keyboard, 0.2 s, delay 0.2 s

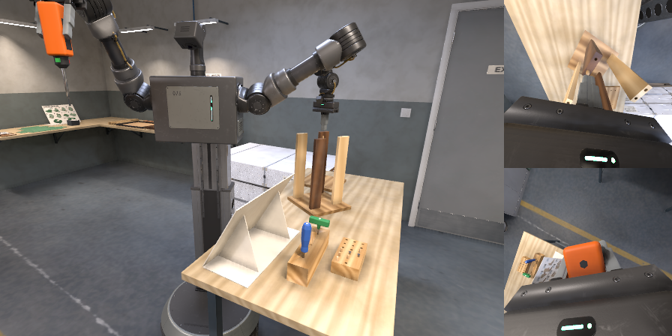R -441 -100 681, 6 90 -43, -99 0 -14, 42. L 338 209 1294, 0 100 -1, -67 0 74, 0. Base. Camera 636, 0 30 95, 100 -1 0

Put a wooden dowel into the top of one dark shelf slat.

R> x10
